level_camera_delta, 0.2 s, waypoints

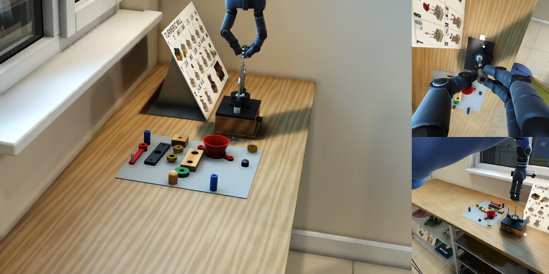R 140 561 1817, 4 100 -1, 100 -4 -6, 10, tips 0 -16 176, 15 16 177, -15 16 178. Base. Camera 814, 2 42 91, 100 -6 0

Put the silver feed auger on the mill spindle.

R500504508501500500490t500515493i500488496m500486494 B500500500
